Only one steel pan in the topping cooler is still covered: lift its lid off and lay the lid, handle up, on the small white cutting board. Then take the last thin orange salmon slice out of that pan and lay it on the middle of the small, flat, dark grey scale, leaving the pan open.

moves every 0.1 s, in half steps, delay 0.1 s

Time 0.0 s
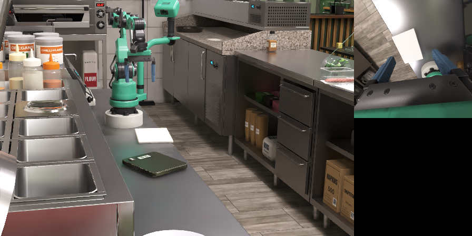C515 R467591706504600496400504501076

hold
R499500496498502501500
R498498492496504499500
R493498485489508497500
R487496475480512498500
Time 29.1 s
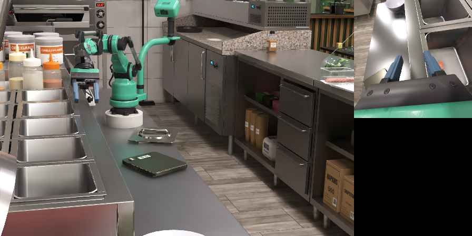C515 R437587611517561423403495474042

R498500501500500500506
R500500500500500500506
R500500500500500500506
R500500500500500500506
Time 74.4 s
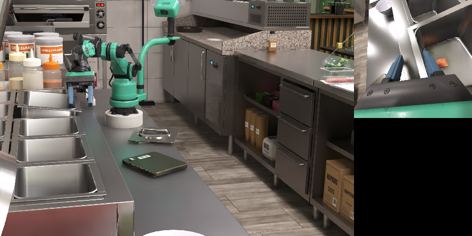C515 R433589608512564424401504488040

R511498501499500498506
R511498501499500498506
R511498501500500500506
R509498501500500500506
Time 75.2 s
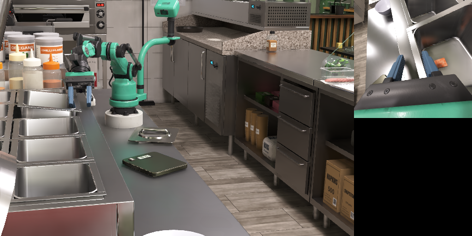C515 R433589608511563423401503489035

R509500501500500500506
R509498501499500498506
R509500501499500498506
R509500501502500499506
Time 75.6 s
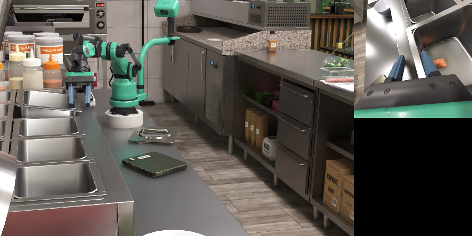C515 R432589608510563423401502489033

R509500501502500499506
R509498501500500500506
R509498501499500498506
R509498501499500498506
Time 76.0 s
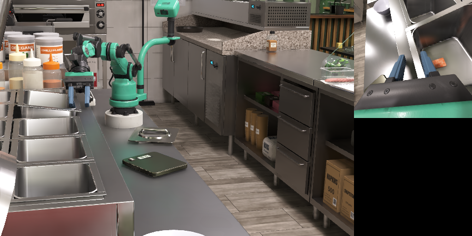C515 R432589608509563423401501489031

R509498501500500500506
R509500501500502500506
R509500501502502499506
R509500501502500499506
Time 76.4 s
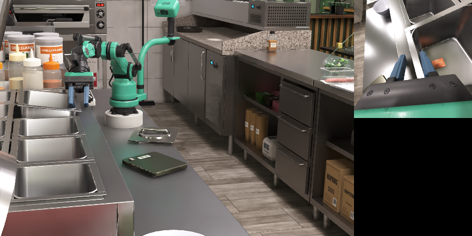C515 R432589608508563423401501490028

R509498501499500498506
R509498501499500498506
R509500501500500500506
R507500502500500500506
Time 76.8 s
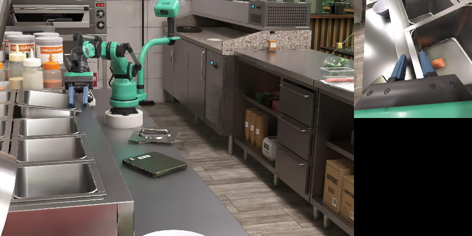C515 R431589608508563422401500490026

R507500502502502499506
R507500502502502499506
R509500501500500500506
R509500501499500498506
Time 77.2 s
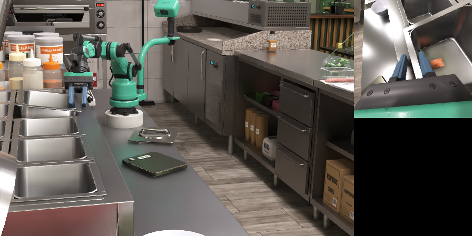C515 R431589608507563422400499491023

R509500501501502497506
R507500502501502497506
R507500502499502498506
R506500500499502498506
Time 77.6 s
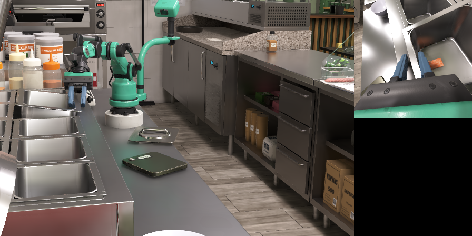C515 R430589608506562422400499491020

R506498500502502499506
R506498500502500499506
hold
R509498501499502498506
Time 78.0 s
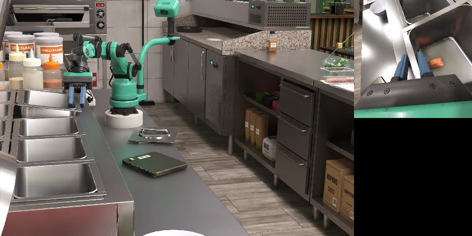C515 R430589608506563422400500492019

hold
R509498501500500500500
hold
hold
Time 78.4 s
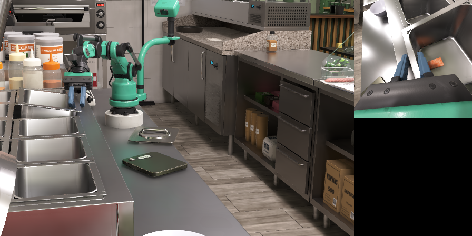C515 R430589608506562422400499492019

R506496500
R508494499
R509492501
R509490501
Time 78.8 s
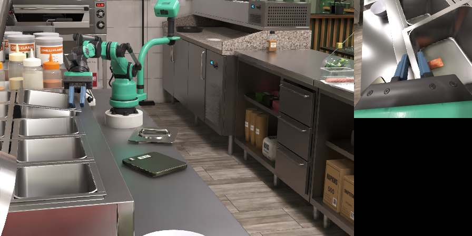C515 R430589608506562422400499492018

R509490501499500498506
R509492501499500498506
hold
R509496501502500499506
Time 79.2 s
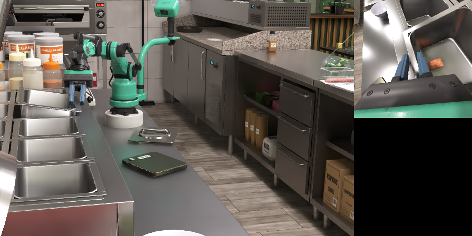C515 R430588608505562422400499492017

R509498501501496504500
R509500501501492508506
R509500501499490509500
R509500501499490511506
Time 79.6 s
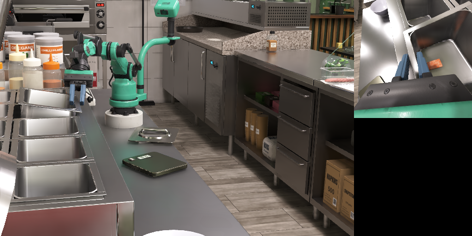C515 R431588608505563422401495489016

R507500502499490511500
R507500502499490511506
R507500502499490511500
R509500501499490511506
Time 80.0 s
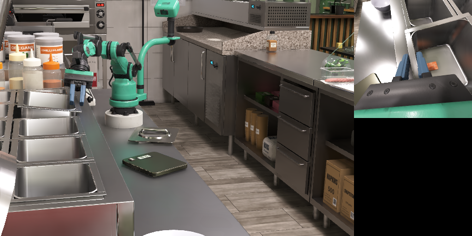C515 R430588608505562422403485482015

R509500503499490511500
R509500501501490508506
R509500501502494506500
R507500502501496502506
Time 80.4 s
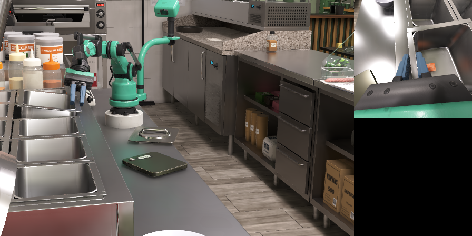C515 R430588608505563422405478476014

hold
hold
R509498501499500498490
hold
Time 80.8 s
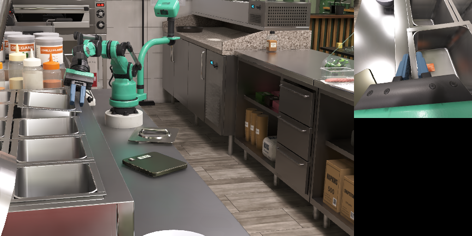C515 R430588608505562422406478476014

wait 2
R506498500500500500500
R504498501
R503496501501500502500
R502496499
R500496500499500504500
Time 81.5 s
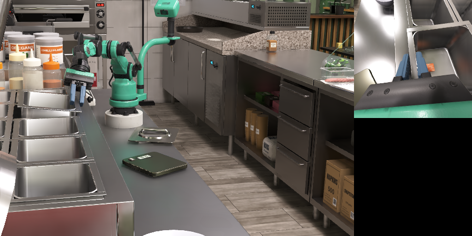C515 R430588608505563422406477475014

R498496501
hold
hold
hold
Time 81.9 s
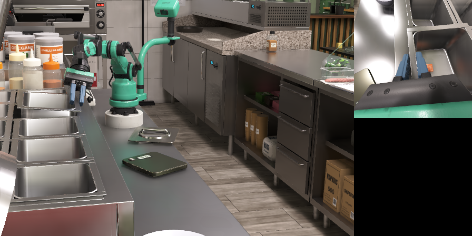C515 R430588608505562422406476475014

R497496499499502503500
hold
R497496499499500504500
R498496501499500504500
R498496501
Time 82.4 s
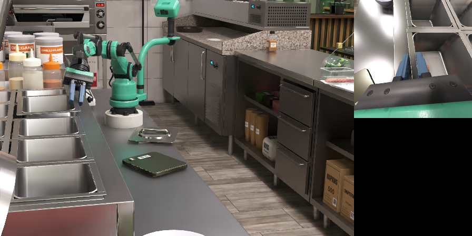C515 R430587608503562422407474475014

R500496500499502503500
hold
R500498500
hold
